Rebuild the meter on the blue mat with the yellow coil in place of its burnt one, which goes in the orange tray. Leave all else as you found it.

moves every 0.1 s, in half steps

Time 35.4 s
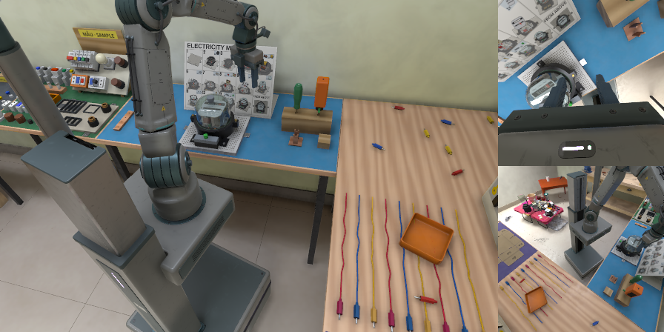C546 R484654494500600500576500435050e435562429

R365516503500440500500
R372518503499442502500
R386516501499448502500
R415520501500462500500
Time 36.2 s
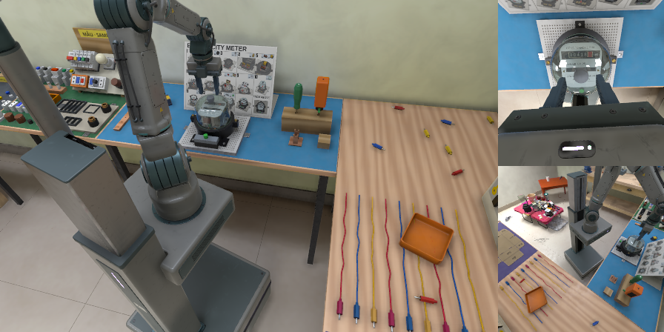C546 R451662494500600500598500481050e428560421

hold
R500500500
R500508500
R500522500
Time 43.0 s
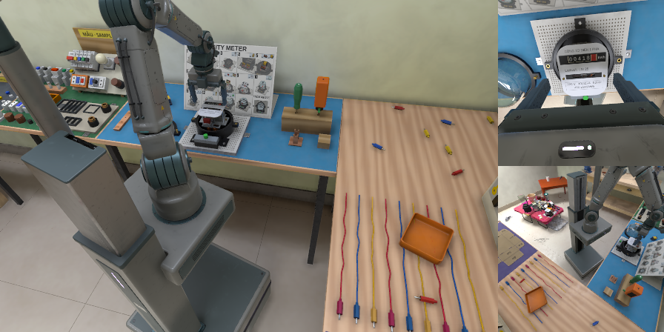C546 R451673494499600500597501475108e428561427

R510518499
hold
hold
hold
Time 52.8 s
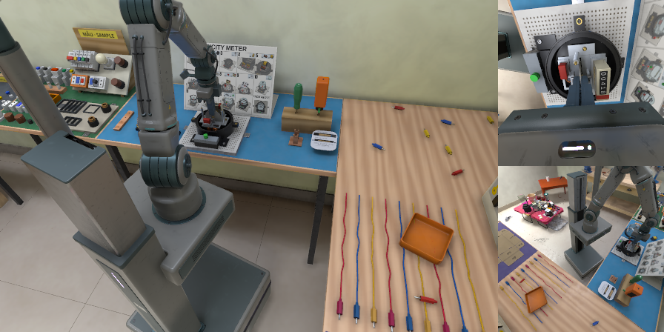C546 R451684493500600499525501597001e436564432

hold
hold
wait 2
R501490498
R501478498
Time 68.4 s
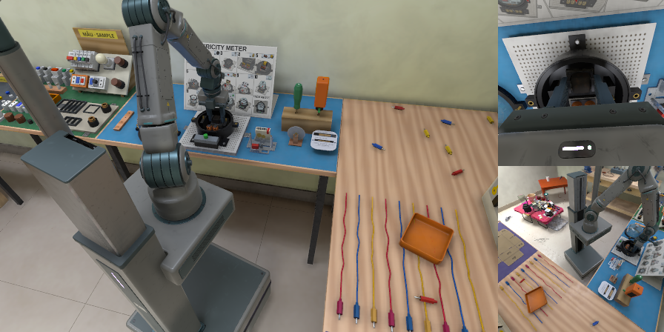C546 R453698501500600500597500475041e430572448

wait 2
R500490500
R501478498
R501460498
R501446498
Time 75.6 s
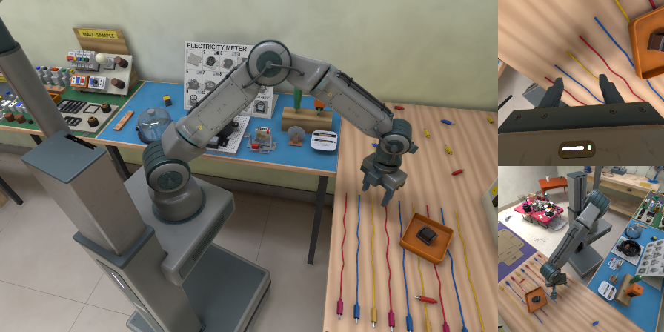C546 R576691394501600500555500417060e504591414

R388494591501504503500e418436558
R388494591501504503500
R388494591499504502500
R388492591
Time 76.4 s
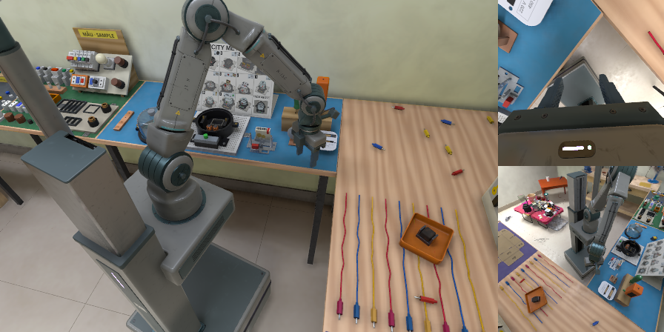C546 R530688433500600500551500414060e468570429

R389492589500502500500e416474511
R388492591500504500500
R391492591
R390494592501502503500
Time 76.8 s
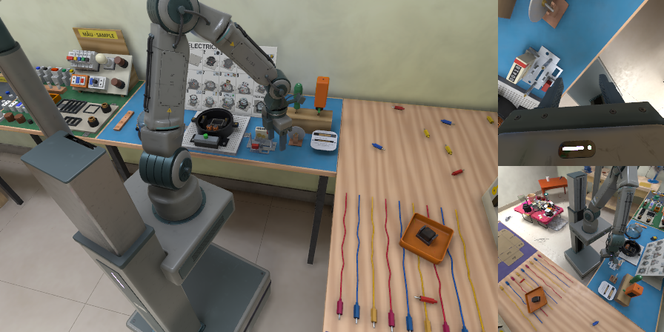C546 R507686452501600499549499413060e451565430

R390496592501504503500
R390498592
R390496592
R391496591502502501500
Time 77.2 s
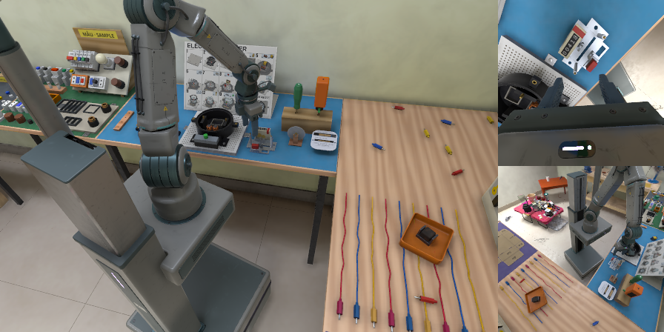C546 R484686471500600499548499412060e439563431

R391498591502504501500e443508520
R390500592500504500500
R389500594500504500500
R391500591
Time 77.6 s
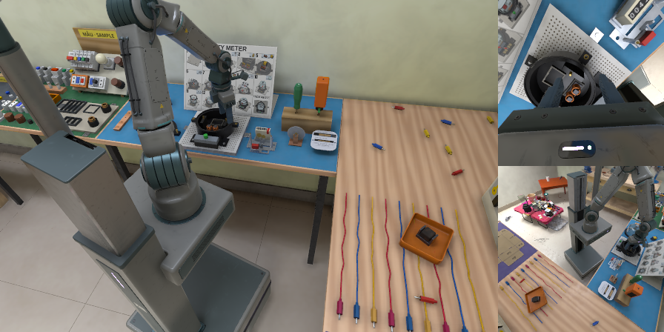C546 R461686490500600499545499411060e427566437

R391500591502502501500
R388500591502502501500
R388500591500504500500
R391502591
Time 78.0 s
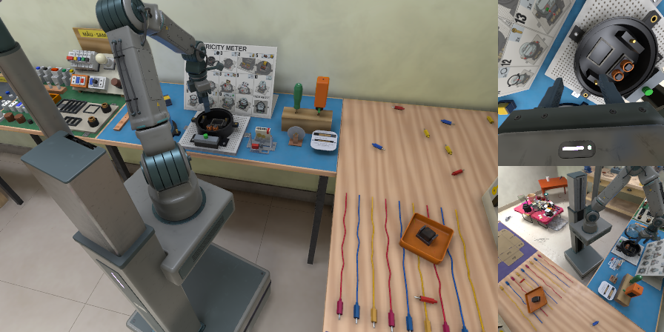C546 R439686510500600499543499410060e417571444

R393504592502502501500e442544543
R391508591502502501500
R391512591502504501500
R391516591
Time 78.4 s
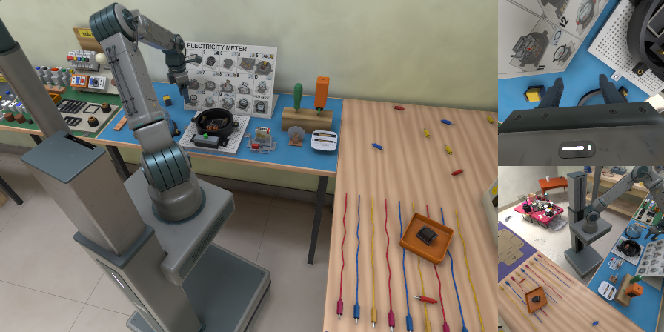C546 R416688529500600499541499409060e405582453

R393516592502502501500
R396514587502502501500
R406514579502504501500
R432518558
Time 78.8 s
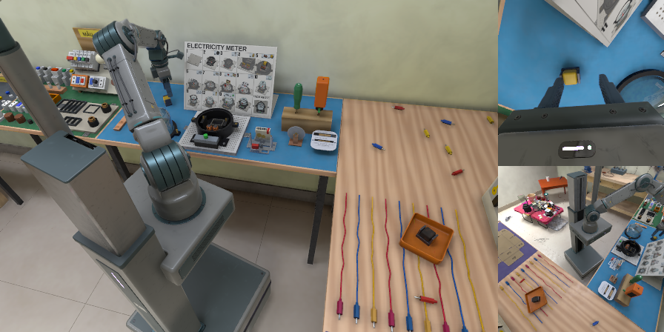C546 R395691546500600499540499408060e397597464

R463526533
R488524514
R498512506
R500504500500500500500
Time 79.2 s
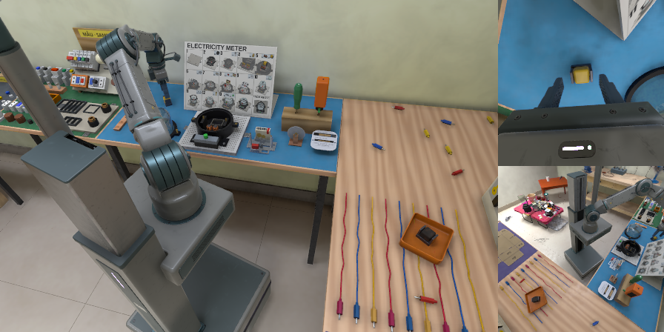C546 R392695549500600500539500408060e395603467

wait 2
R502498501
R502502501
R498516499500498500500
R498532496500496500500
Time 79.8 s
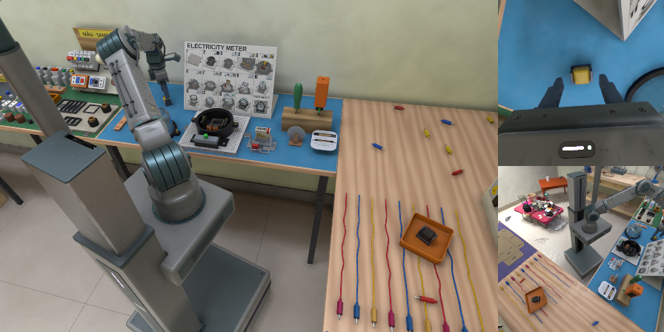C546 R392696549500600500540500408060e395604468

R498538496
R500534500
R500524500
R500512500e492508502
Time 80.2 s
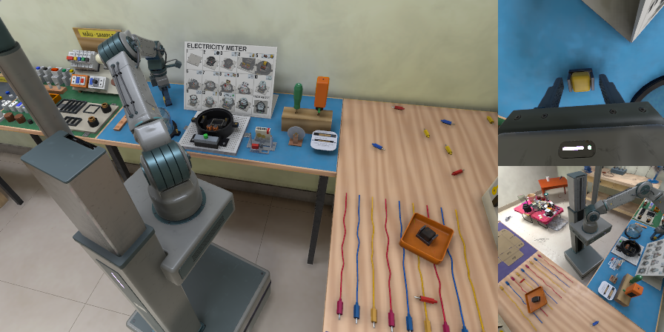C546 R392703549500600499541499409060e394607469

hold
R500500500
hold
R500500500500500500476
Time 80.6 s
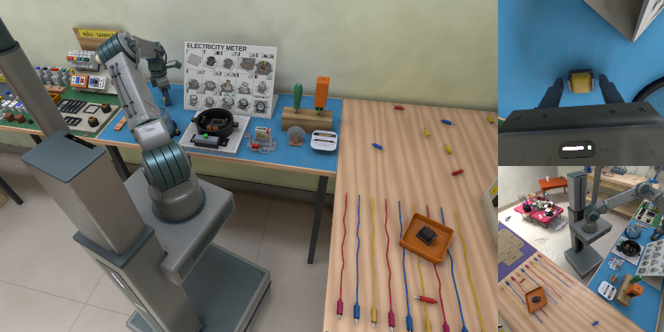C546 R392704549500600499541500409060e393607469

hold
hold
hold
R500500500500500500495
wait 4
R501490498
R503480499
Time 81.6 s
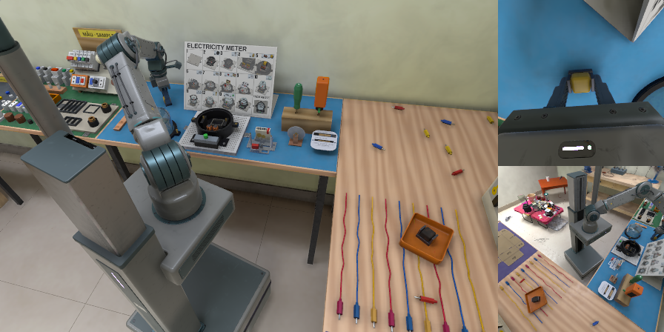C546 R392703549500600499541499409041e393607469

R508464496500498500500
R515454488500494500500
R537444470500484500500
R563440453500474500500
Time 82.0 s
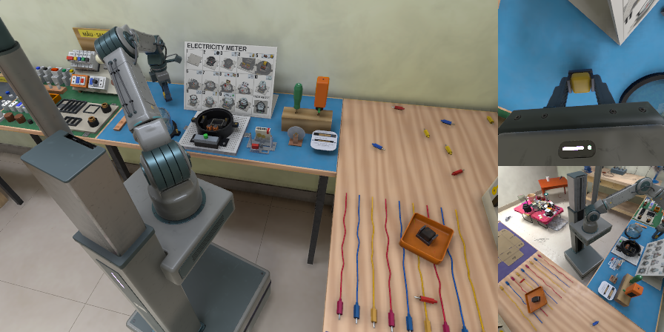C546 R395695546500600500546500411041e396600465

R582442439500468500500
R589450432500464500500
R592462427500462500500
R596472425498460499500
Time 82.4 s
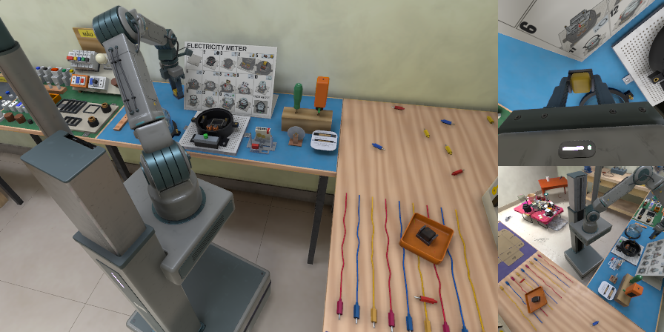C546 R413685532500600500567501425041e406583455

R598476426498460499500
R598478426498460499500e553452454
R599482424498460499500e553458454
R597488423500460500500e553462456
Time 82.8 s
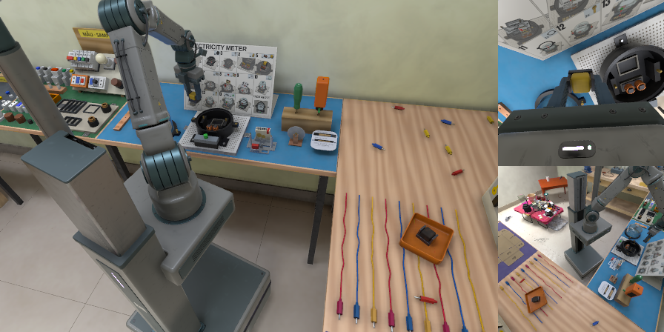C546 R433680516500600500585500448041e417572445

R598492426500460500500
R593502430498462499500
R568530449498472499500
R537556470498484499500
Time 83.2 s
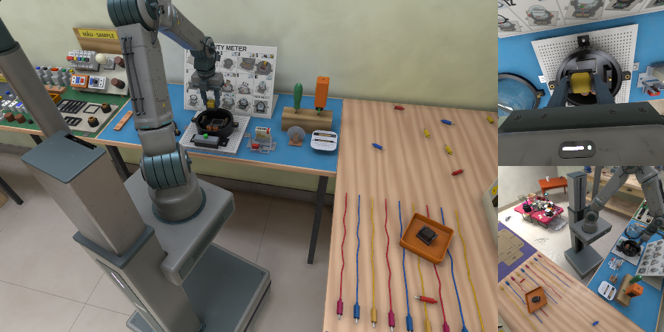C546 R451682502500600500596500471041e427567439

R515560488
R505548496500498500500
R500526500
hold
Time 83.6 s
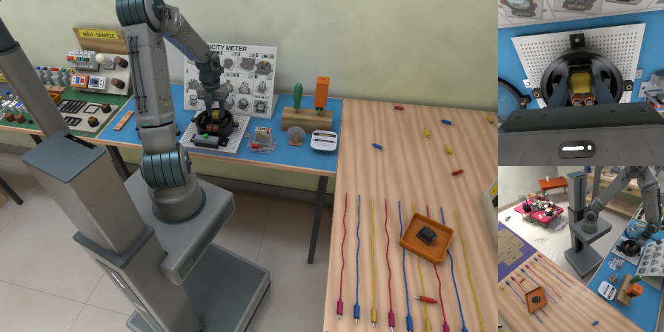C546 R453692501500600499597500474041e429570445

hold
hold
hold
R500510500
R500522500
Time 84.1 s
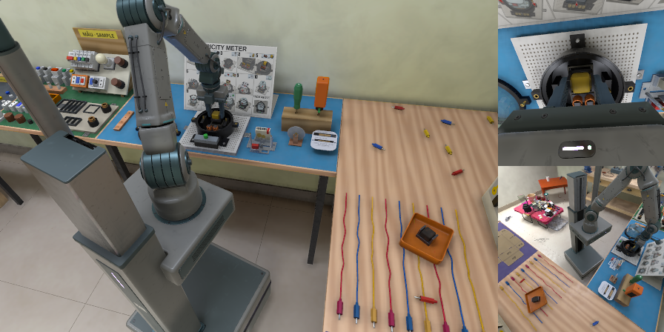C546 R453694501500600500597500474041e429570445

R500526500
R498520499
R501512498
R500508500
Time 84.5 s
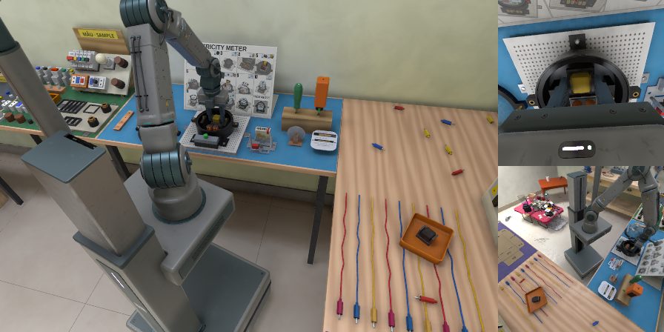C546 R453698501500600500597500474041e429572448

R500502500
R500500500
hold
hold
R500500500500498500510
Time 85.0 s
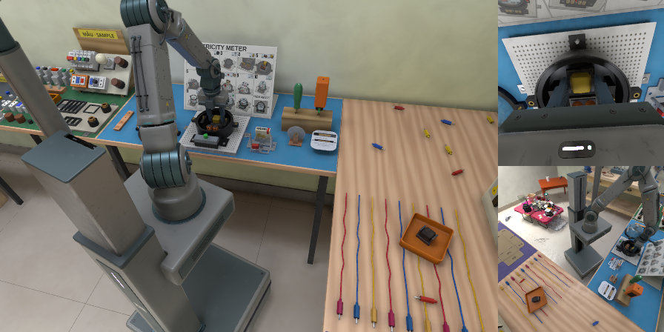C546 R453698501500600500597500474041e429573448

R500500500500498500506
R500498500500500500500
hold
R500496500
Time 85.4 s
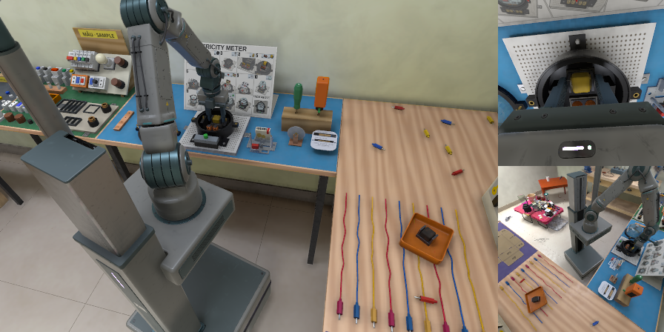C546 R453698501500600500597500475047e429572448

R500480500
R501462498
R506448494
R517446490500500500540
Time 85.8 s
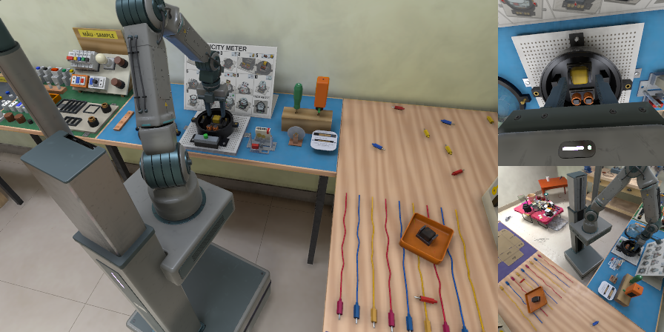C546 R454690500500600500597500475050e429570444

R541460472500500500540
R568478452500500500539
R594490435e535486473
R610494427e538490475
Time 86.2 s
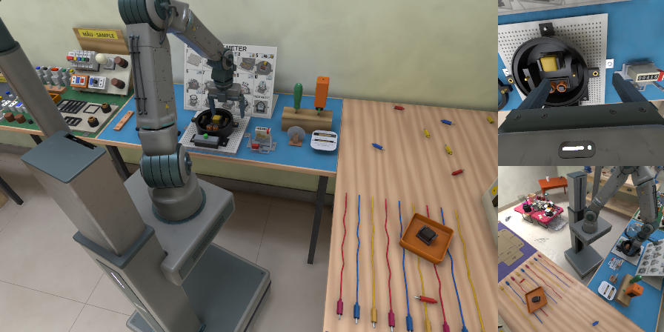C546 R469685490500600500597500475105e434565436

R616496421
R615498423
R603500429
R586502440
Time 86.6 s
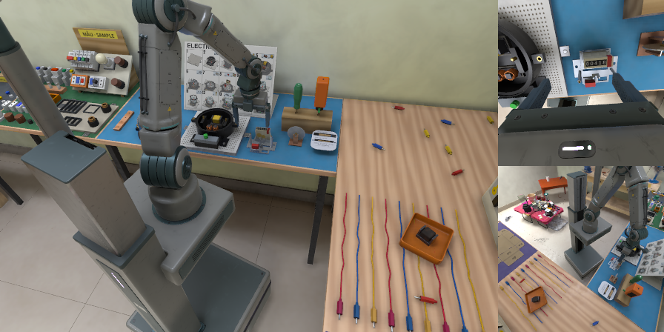C546 R491685474500600500597500475105e444564432

R556512460
R527522482
R508518496
hold
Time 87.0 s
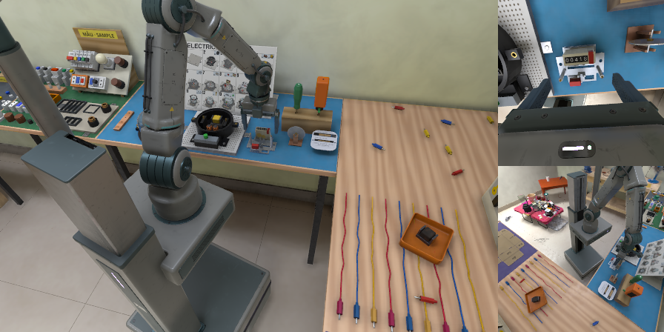C546 R497688470500600500597500475105e448565433

R500500500500500500500
hold
R499504502
R500514500
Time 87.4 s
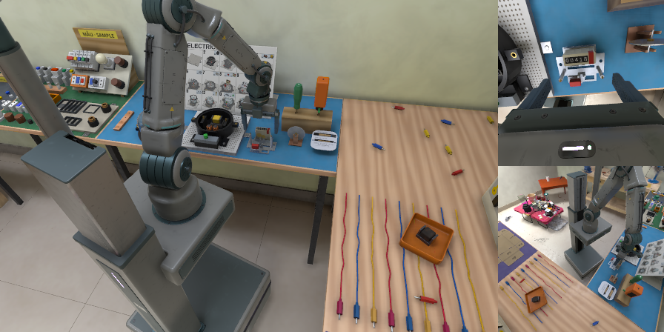C546 R497689470500600500597500475105e448566434

R500528500
R500542500
R500548500
R500542500
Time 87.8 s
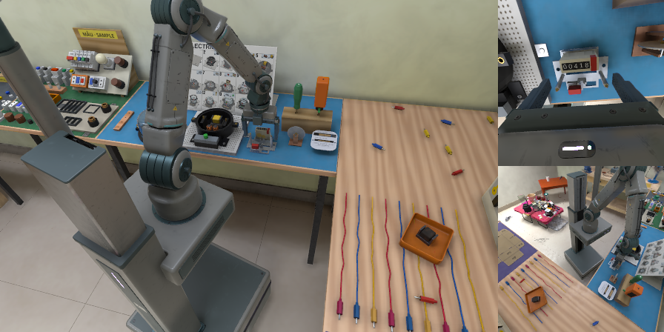C546 R496697470500600500597500475105e451569438

R500530500
R500518500
R500508500
hold
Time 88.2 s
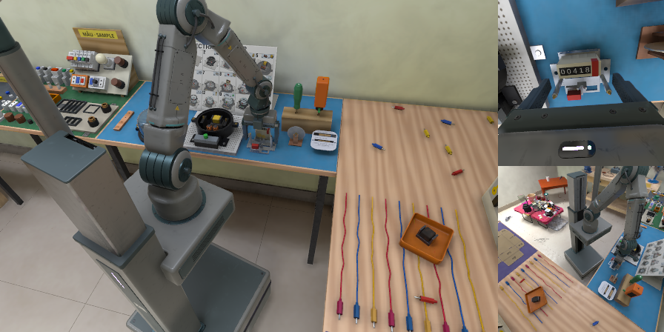C546 R497701470500600500597500475105e453571441

hold
R500500500500500500478
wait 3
R500500500500500500494
hold
hold
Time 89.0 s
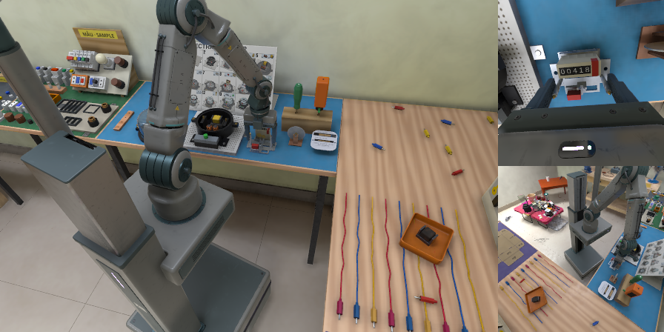C546 R497701470500600500597500475087e453571441

R500492500
R500480500
R492464504
R482452509
